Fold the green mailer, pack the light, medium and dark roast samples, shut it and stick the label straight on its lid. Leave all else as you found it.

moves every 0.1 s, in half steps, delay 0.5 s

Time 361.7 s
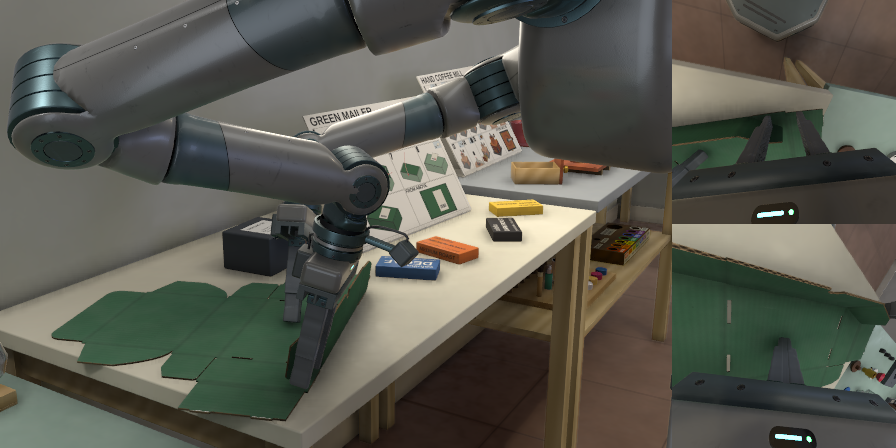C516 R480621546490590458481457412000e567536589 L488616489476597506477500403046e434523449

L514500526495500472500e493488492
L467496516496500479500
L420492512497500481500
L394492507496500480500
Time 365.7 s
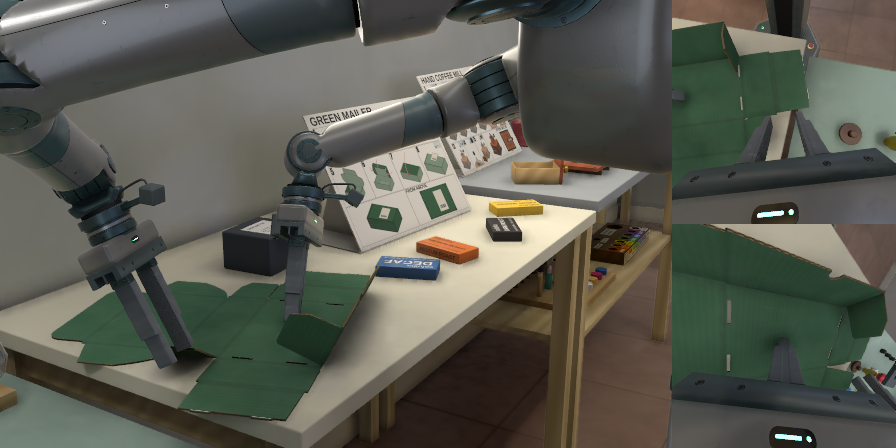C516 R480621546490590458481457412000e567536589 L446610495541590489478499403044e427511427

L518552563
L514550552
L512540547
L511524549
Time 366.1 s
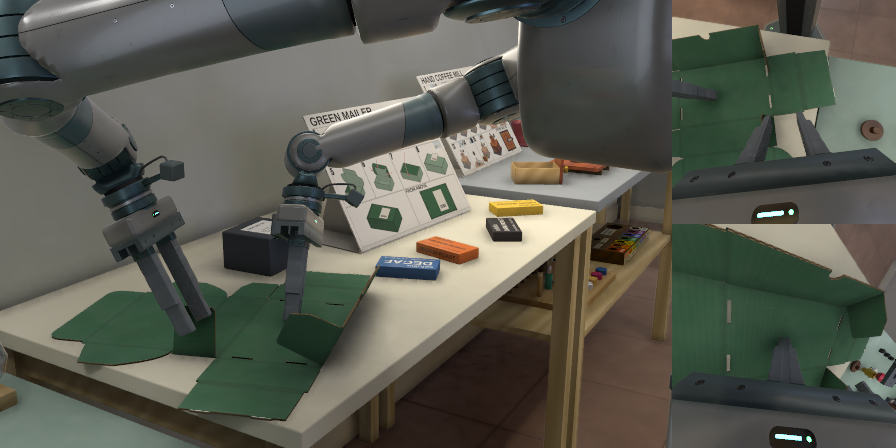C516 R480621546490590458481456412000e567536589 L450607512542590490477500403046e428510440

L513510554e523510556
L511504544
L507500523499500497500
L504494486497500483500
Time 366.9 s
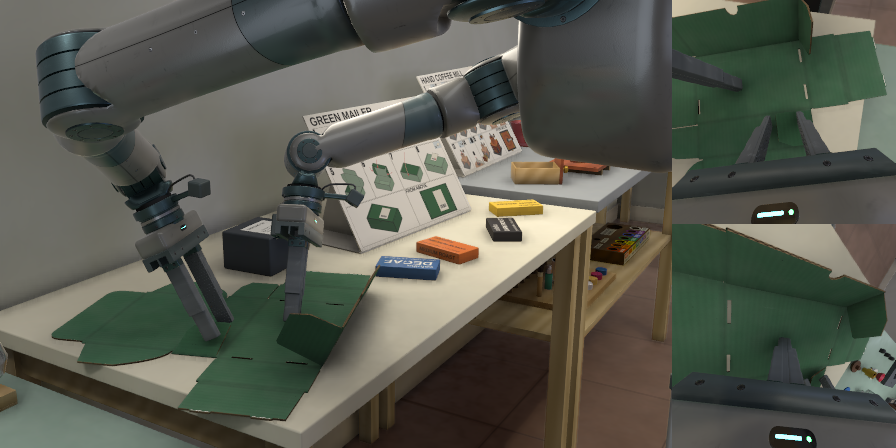C516 R480621546490590458481457412000e567536589 L454617530542590490477500403046e436519461

L498502462494500473500
L500500480497500488500
hold
L499500497
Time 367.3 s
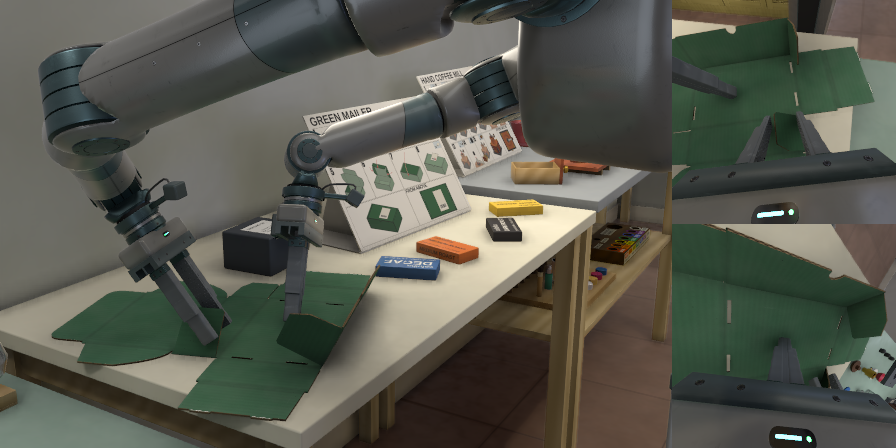C516 R480621546490590458481457412000e567536589 L454617523558580486477500403046e437523460

hold
hold
L502500501500500500460
L502500501500500500460
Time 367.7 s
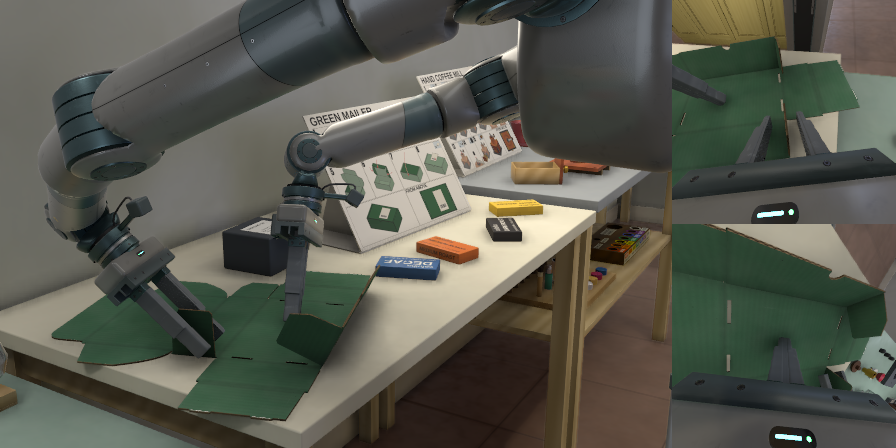C516 R480621546490590458481457412000e567536589 L453617516570570484477500403046e440529460

L502500501500500500465
hold
L500500500501500503500
L503500499502500514500
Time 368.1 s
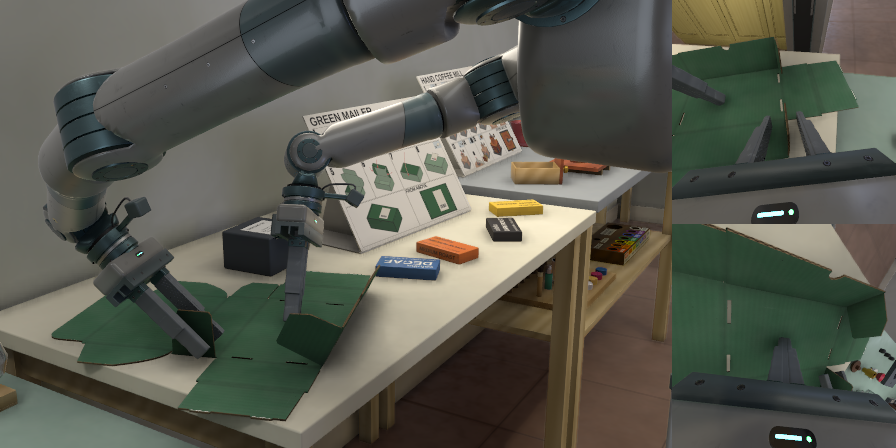C516 R480621546490590458481457412000e567536589 L453617516570569484477500403046e440530461

L505498498506500527500
L507498499510500542500e456440436
L508498497512500551500
L511500496514500561500
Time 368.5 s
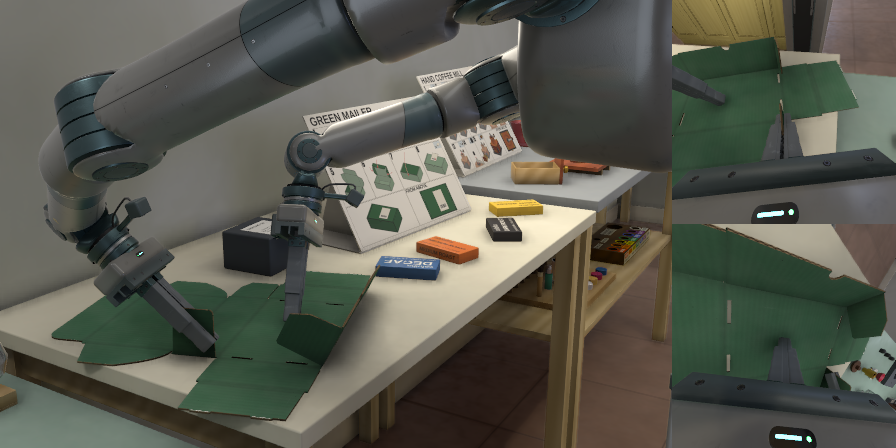C516 R480621546490590458481457412000e567536589 L453617516570569483477500403002e441530461

L512502497517500569500
L513504495517500574500e478426486
L513504495518502576500
L514506493518502576500
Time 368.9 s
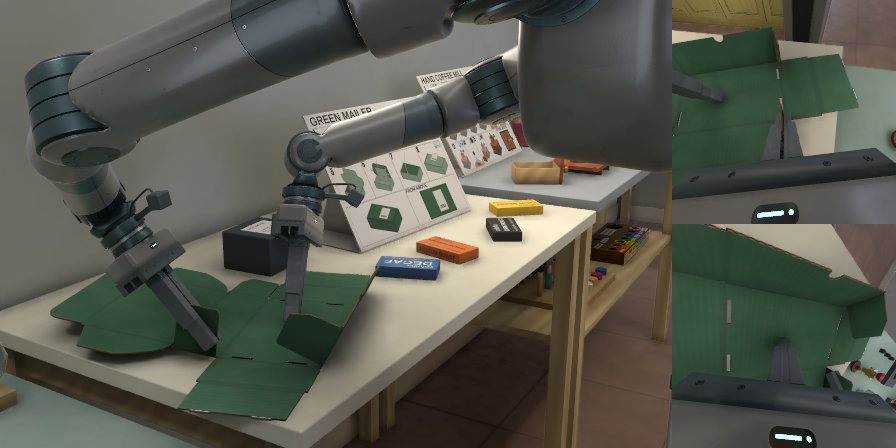C516 R480621546490590458481457412000e567536589 L454617516557581486477499403002e436524454

L513508495516502575500
L513510495516500575500
L512512497516500575500
R510528498 L512512497515500573500e549600566
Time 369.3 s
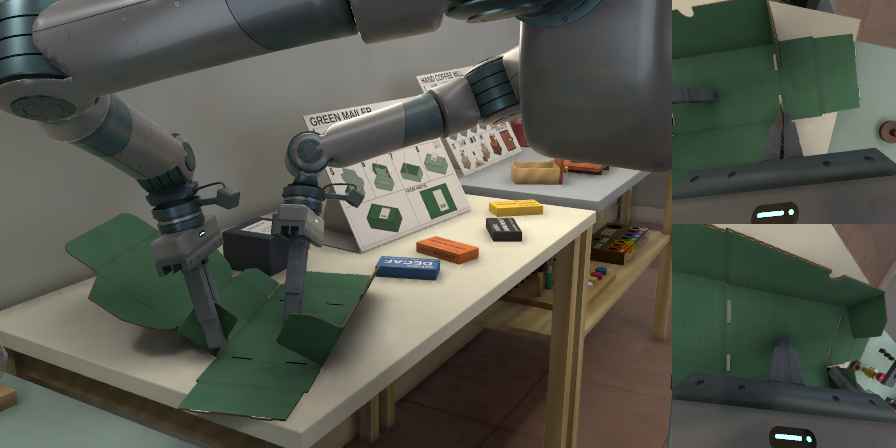C516 R480621546490590458481457412000e567536589 L457617515518598495478499402002e430511446

R510516498 L510512498514500566500e557614554
R510498498 L507512499513500554500
R510474498e500480511 L504518500509500535500
R510458498 L503522499
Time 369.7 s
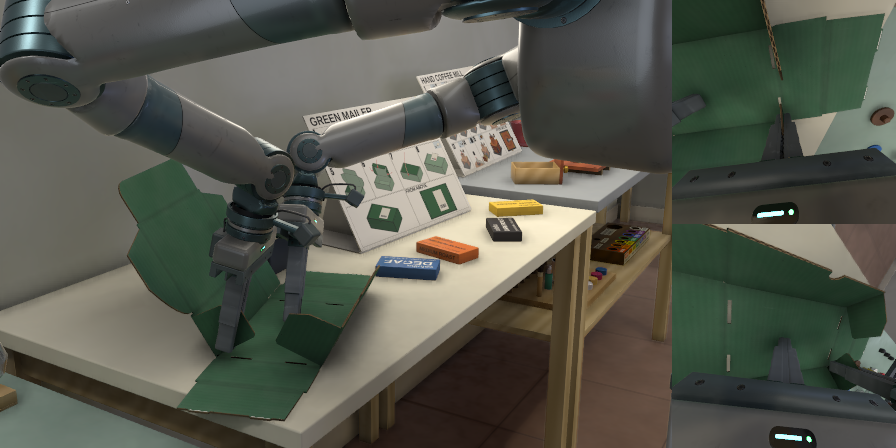C516 R480621546490590458481456412000e567536589 L458618515471595507477500403002e431508453

R505460498 L501522498
R501476498
L501522498
hold
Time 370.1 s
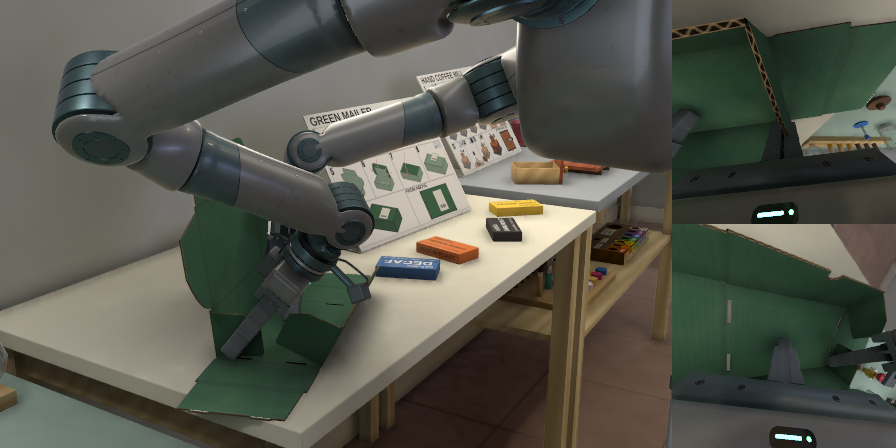C516 R480621545491590458481457412000e567536589 L460620514437576515477500403002e440525463

hold
hold
hold
hold
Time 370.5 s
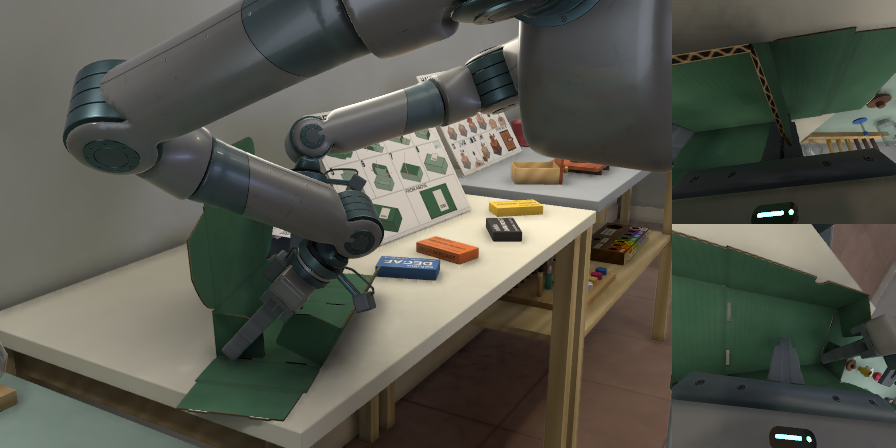C516 R481615545491591459481458412000e567532592 L460620515435574516477500403002e441528465

R501500503
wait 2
R500500500
hold
L501522498501500503500
hold
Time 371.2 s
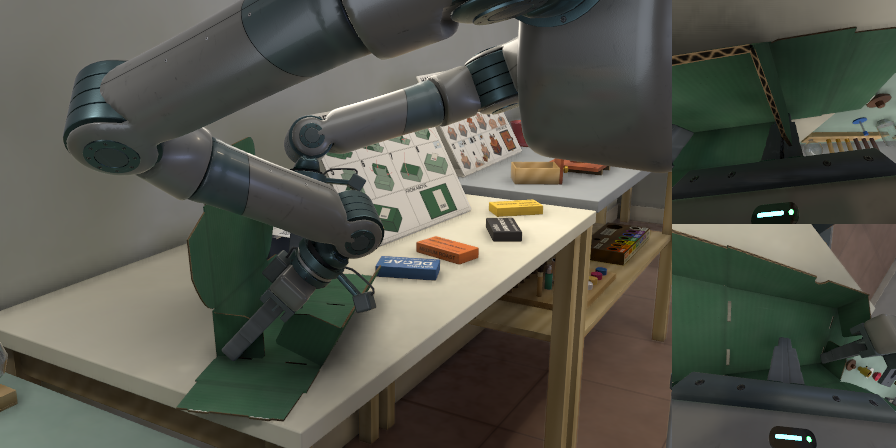C516 R481615545491591459481458412000e567532592 L460620515435574516477500403002e442528465

R502494516506502507500
R500486544517506516500
R500474579531510529500
R499464605541512540500
R500454623547514547500
R499450629549514553500
R493446633549514553500
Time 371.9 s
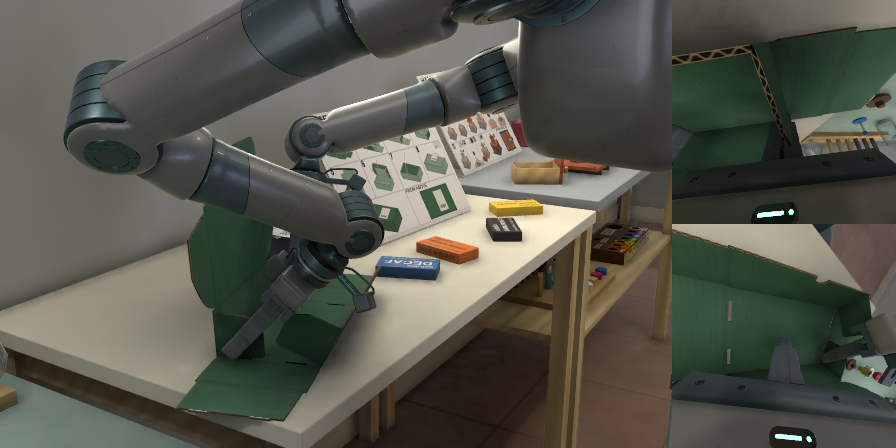C516 R481615545491591459481458412000e568532592 L460620515435574515477500403002e442528465

R487446632550514553500
R462462614541512545500e551524503
R427488583529508533500e495528487
R406520552515504520500e449532473
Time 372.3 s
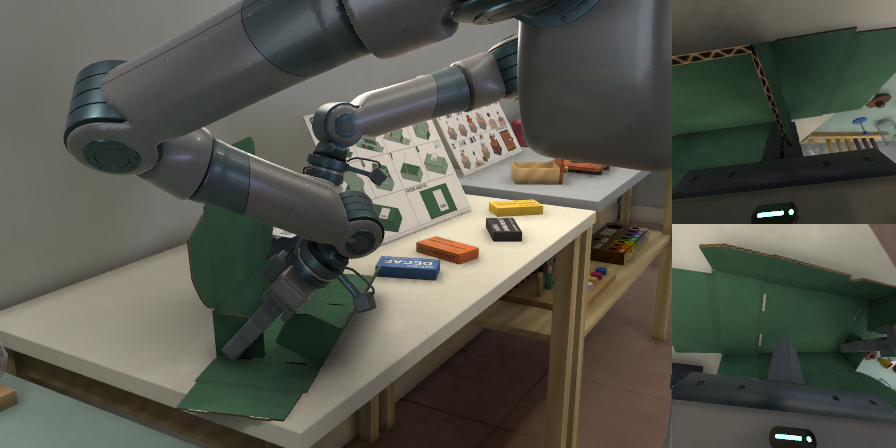C516 R481611559473593477482471406000e580527601 L460620515435574516477500403002e442528465

R406546528e431536464 L501522498
R426560513e433536463
R451562502e445532466
R491552491499502493500
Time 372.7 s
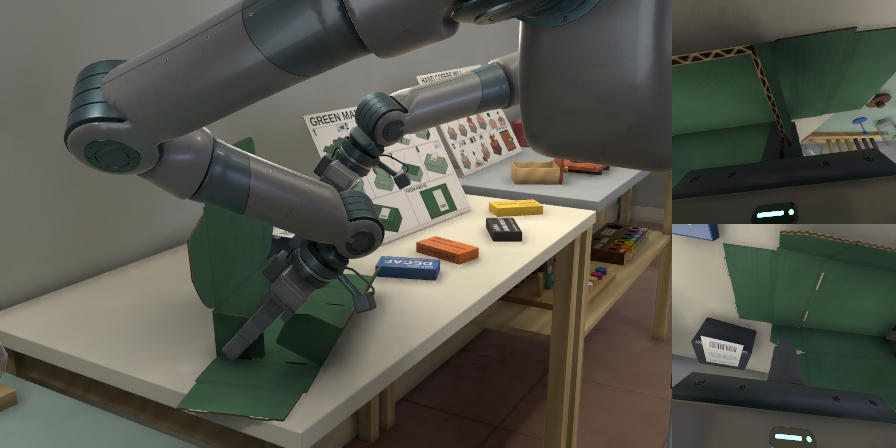C516 R480602582444583507479494402000e596528605 L460620515435574515477500403002e442528465

R535532481498502486500
R575520466495500478500
R601514447490498469500
R591518420483494466500e509476515
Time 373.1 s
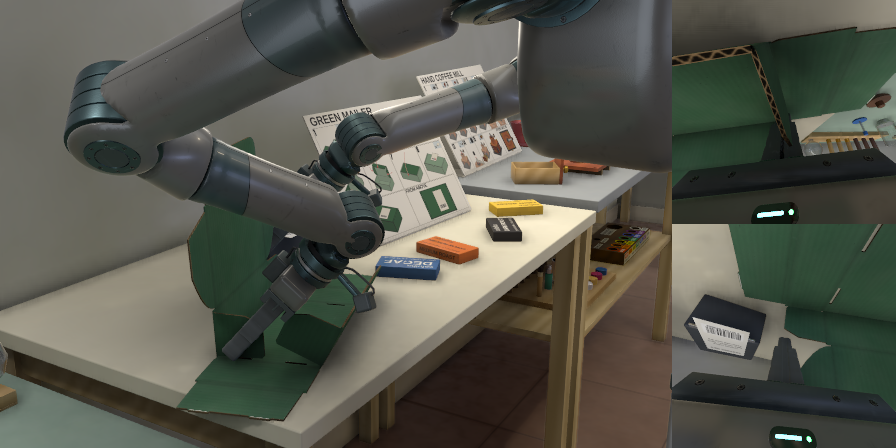C516 R465606591435575515477500403000e587533600 L460620515435574515477500403002e442528465

R557516392475492467500e475478502
R516518378472490470500
R478514378471488476500
R457512401477490483500
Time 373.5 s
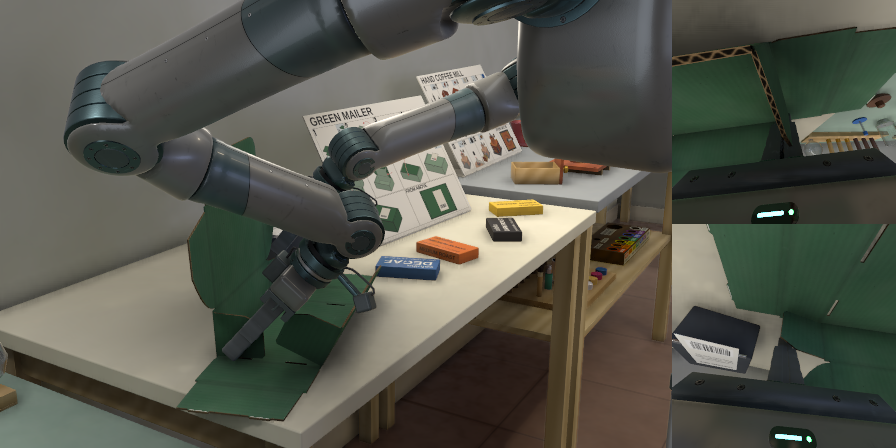C516 R467613589440579515476500403000e585534599 L460620515435574515477500403002e442528465

R450508431487494490500
R473500472498498490500
R513490510507502485500
R556480541513506477500e501462518
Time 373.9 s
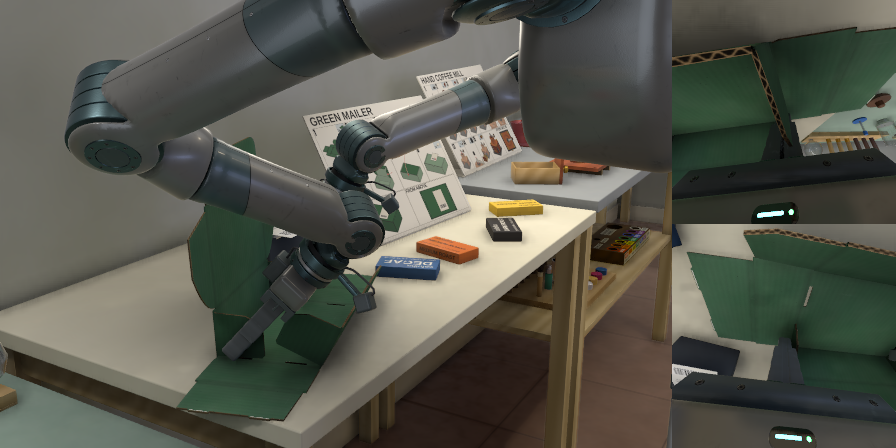C516 R478617573456590502479492402000e584531600 L460620515434574515477500403002e442528465

R587472559516506470500e513448530
R606464566516506470500e529446537
R614456563512504474500e550446545
R620452556506504481500
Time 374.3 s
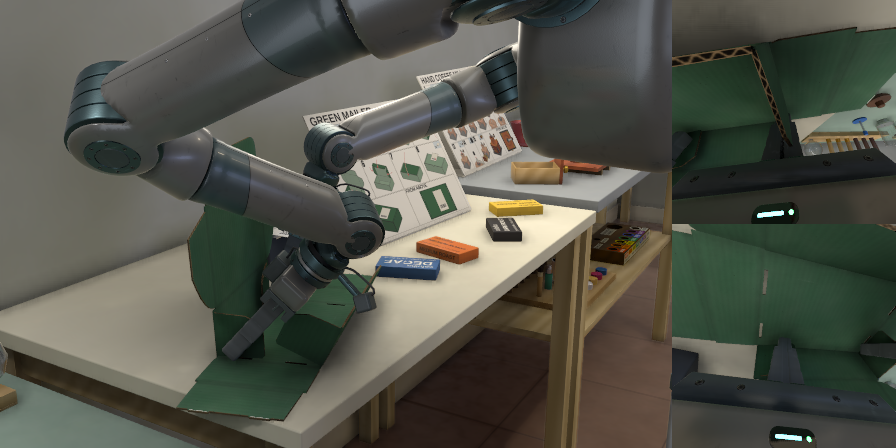C516 R471618560464593492482485403000e572532594 L460620515434574515477500403002e442528465

R621446548500502485500
R621450537498500486500
R626458522497500483500
R625478506497500481500e575472527
